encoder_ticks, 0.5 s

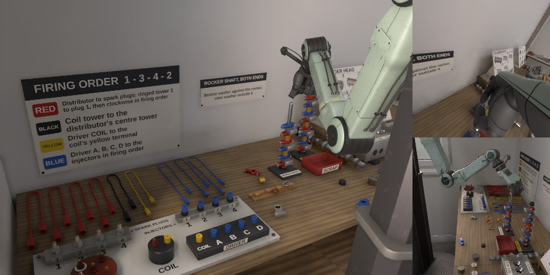R joints -2 16 111 -12 -87 45, 680 15 1108, 21 26 -94, 77 -64 0, 1, tips 22 41 129, 24 71 130, 8 52 90, -13 48 80. Torso joints 812. Base. Camera -559 438 1501, 91 -6 -41, -6 -100 2
2020,2228,3306,1915,1061,2564,1,22,41,129,24,71,130,8,52,90,-13,48,80,812,0,0,2048

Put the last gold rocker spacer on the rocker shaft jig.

1960,2244,3277,1887,1044,2495,17,22,30,129,23,82,130,8,53,89,-13,48,79,812,0,0,2048
